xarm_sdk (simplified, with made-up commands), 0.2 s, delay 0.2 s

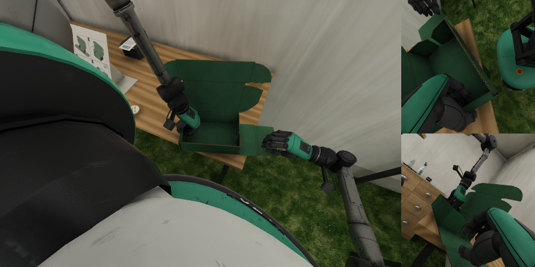R 406 -24 825, -12 73 -68, -12 67 74, 21, tips 15 29 124, 21 65 126, 4 65 126, -12 66 121, -28 68 109. L 278 283 831, -22 36 -90, -48 77 43, 10, tips 15 -32 124, 20 -56 123, 4 -59 124, -12 -59 121, -28 -59 109. Base. Head 35 59. Camera 74 38 1368, 38 30 -87, 57 -82 -3
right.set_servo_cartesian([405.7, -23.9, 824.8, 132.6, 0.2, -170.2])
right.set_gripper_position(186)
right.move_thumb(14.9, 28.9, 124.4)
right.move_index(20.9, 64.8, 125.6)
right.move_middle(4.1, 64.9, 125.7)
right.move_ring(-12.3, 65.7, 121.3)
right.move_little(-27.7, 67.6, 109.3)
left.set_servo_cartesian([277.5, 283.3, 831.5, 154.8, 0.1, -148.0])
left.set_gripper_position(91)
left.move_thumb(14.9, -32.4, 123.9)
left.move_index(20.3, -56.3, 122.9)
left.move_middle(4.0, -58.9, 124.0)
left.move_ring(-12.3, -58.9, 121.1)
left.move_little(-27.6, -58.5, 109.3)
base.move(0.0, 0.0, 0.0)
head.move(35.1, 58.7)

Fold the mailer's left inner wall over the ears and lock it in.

right.set_servo_cartesian([406.6, -23.4, 824.5, 132.6, 0.1, -170.1])
right.set_gripper_position(184)
right.move_thumb(14.9, 28.9, 123.8)
right.move_index(20.8, 65.2, 125.2)
right.move_middle(4.2, 64.8, 125.7)
right.move_ring(-12.3, 66.1, 121.4)
right.move_little(-27.2, 67.9, 109.3)
left.set_servo_cartesian([278.5, 283.8, 831.1, 154.7, 0.2, -148.0])
left.set_gripper_position(1)
left.move_thumb(17.4, -52.2, 117.1)
left.move_index(20.1, -51.6, 121.8)
left.move_middle(4.0, -56.0, 122.9)
left.move_ring(-12.3, -59.1, 120.7)
left.move_little(-27.5, -59.1, 109.3)
base.move(0.0, -0.2, 0.0)
head.move(35.0, 58.6)
